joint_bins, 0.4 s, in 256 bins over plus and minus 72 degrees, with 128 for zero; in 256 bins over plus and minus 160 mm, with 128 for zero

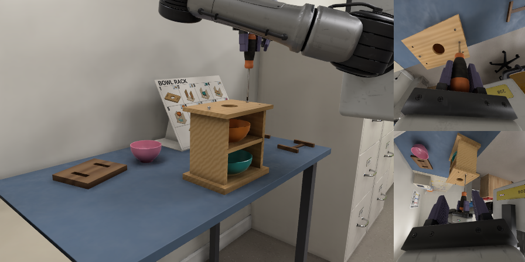R joints 96 57 -74 107 -50 79 117, 461 -195 406, -11 67 -74, -90 -38 -21, 50. L joints 105 22 -77 114 111 -100 -121, 382 25 388, 0 0 -100, -60 -80 0, 29. Torso joints 331. Base. Camera -71 915 368, 57 -79 -24, -81 -59 1

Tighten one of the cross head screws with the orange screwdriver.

128 128 128 128 128 128 128 136 134 129 123 128 131 132 177 0 129 128 128 128
